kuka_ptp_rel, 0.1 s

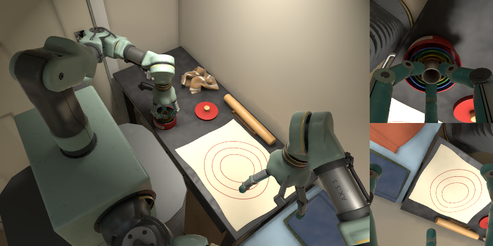R joints 100 52 -78 124 -120 128 119, 387 -234 1092, 0 0 -100, 0 100 0, 142, tips 0 -82 147, 71 41 147, -71 41 147. L joints 60 59 -71 132 -144 116 98, 353 266 893, -1 0 -100, 40 92 0, 23, tips 0 20 146, 18 -9 146, -16 -10 145. Torso joints 390. Base. Camera 32 -342 1732, 34 50 -80, 84 -55 2

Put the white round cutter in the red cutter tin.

L: GRIP(8.2)
